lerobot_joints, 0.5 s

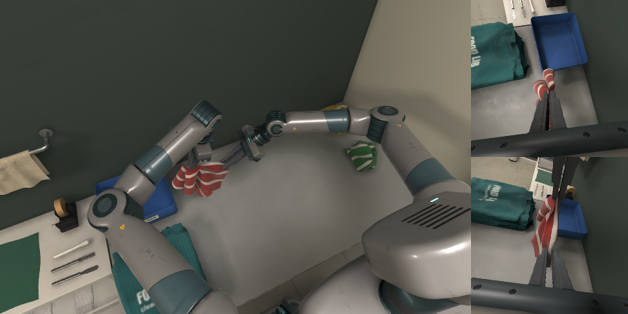R joints 75 29 -87 92 -89 41 -33, 680 48 248, 17 70 -69, 98 -9 16, 11. L joints 84 26 -78 94 -112 109 -30, 680 171 320, 18 26 -95, 98 -9 17, 4. Torso joints 860. Base. Camera 73 249 1119, 56 -23 -79, -42 -91 -4
{"right_j1.pos": 75.3, "right_j2.pos": 29.0, "right_j3.pos": -86.8, "right_j4.pos": 92.0, "right_j5.pos": -89.0, "right_j6.pos": 41.4, "right_j7.pos": -32.5, "right_grip.pos": 9, "left_j1.pos": 83.6, "left_j2.pos": 25.9, "left_j3.pos": -78.3, "left_j4.pos": 94.2, "left_j5.pos": -112.0, "left_j6.pos": 108.6, "left_j7.pos": -30.5, "left_grip.pos": 3, "t1.pos": 860.0, "forward.pos": 0.0, "left.pos": 0.0, "turn_left.pos": 0.0}

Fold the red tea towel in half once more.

{"right_j1.pos": 61.6, "right_j2.pos": 32.1, "right_j3.pos": -76.2, "right_j4.pos": 91.2, "right_j5.pos": -69.9, "right_j6.pos": 38.1, "right_j7.pos": -54.9, "right_grip.pos": 5, "left_j1.pos": 92.9, "left_j2.pos": 16.0, "left_j3.pos": -93.2, "left_j4.pos": 89.9, "left_j5.pos": -101.8, "left_j6.pos": 116.7, "left_j7.pos": -21.6, "left_grip.pos": 5, "t1.pos": 860.8, "forward.pos": 0.0, "left.pos": 0.0, "turn_left.pos": 0.0}
